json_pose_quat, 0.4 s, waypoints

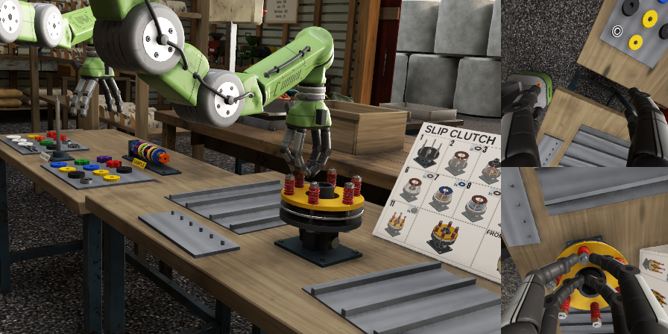R 572 -282 990, 0 -1 -100, 88 -48 1, 14, tips 19 -15 146, 18 14 147, -18 6 146, -18 -7 146. L 622 416 1036, 1 0 -100, 100 9 1, 126, tips 19 74 147, 18 -74 147, -18 -74 146, -18 74 147. Base. Camera -482 -799 1250, 83 52 -22, 54 -84 6
{"right": {"position": [0.572, -0.282, 0.990], "rotation": [0.003, 0.859, 0.512, 0.000], "gripper": 0.014, "thumb": [0.019, -0.015, 0.146], "index": [0.018, 0.014, 0.147], "middle": [-0.018, 0.006, 0.146], "ring": [-0.018, -0.007, 0.146]}, "left": {"position": [0.622, 0.416, 1.036], "rotation": [0.002, 0.675, 0.737, 0.002], "gripper": 0.126, "thumb": [0.019, 0.074, 0.147], "index": [0.018, -0.074, 0.147], "middle": [-0.018, -0.074, 0.146], "ring": [-0.018, 0.074, 0.147]}, "base": [0.000, 0.000, 0.000]}

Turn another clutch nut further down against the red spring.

{"right": {"position": [0.576, -0.284, 0.994], "rotation": [0.003, 0.795, 0.606, 0.000], "gripper": 0.024, "thumb": [0.019, -0.021, 0.146], "index": [0.018, 0.020, 0.146], "middle": [-0.018, 0.015, 0.146], "ring": [-0.018, -0.016, 0.146]}, "left": {"position": [0.622, 0.415, 1.037], "thumb": [0.018, 0.073, 0.148], "index": [0.018, -0.073, 0.147], "middle": [-0.018, -0.075, 0.146], "ring": [-0.018, 0.076, 0.146]}, "base": [0.000, 0.000, -0.001]}
